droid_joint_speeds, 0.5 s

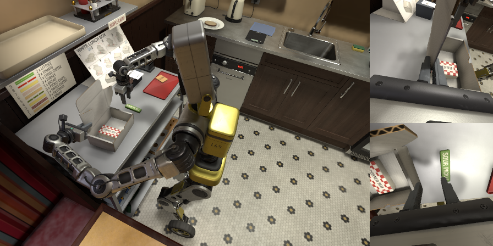R joints 108 31 -108 92 -75 81 -122, 475 -130 122, 1 -1 -100, -1 -100 1, 41. L joints 62 33 -51 62 122 -78 104, 555 107 128, -3 -91 -41, -100 3 1, 6. Torso joints 402. Base. Camera -33 612 938, 14 -64 -75, -95 -30 9

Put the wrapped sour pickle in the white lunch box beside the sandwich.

[-0.28, 0.20, -0.15, 0.09, -0.28, -0.29, 0.12, 0.51, 0.00, 0.00, 0.00, 0.00, 0.00, 0.00, 0.00, 1.00, 0.000, 0.000, 0.000, 0.000]
